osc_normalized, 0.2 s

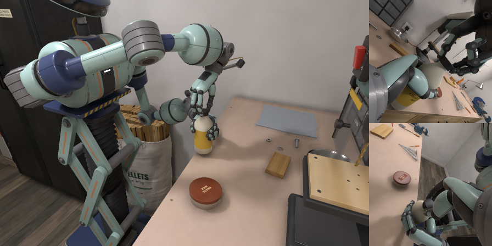R 465 81 187, 3 -2 -100, -37 -93 1, 25, tips 17 27 124, 25 68 126, 6 67 125, -10 43 55. L 468 57 114, 10 -99 -10, -100 -9 -4, 40, tips 15 -19 123, 21 -76 124, 4 -72 125, -12 -77 121. Camera 694 -588 529, -36 79 -49, 91 42 0

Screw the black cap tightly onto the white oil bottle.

[0.000, 0.006, -0.001, 0.009, -0.004, -0.613, 0.78, 0.000, 0.000, 0.000, 0.000, 0.000, 0.000, 0.000, 0.000, 0.000, 0.000, 0.000, 0.000, 0.000, 0.000, 0.000, 0.000, 0.000, 0.000, 0.49, 0.000, 0.000, 0.000, 0.000, 0.000, 0.000, 0.000, 0.000, 0.000, 0.000, 0.000, 0.000]
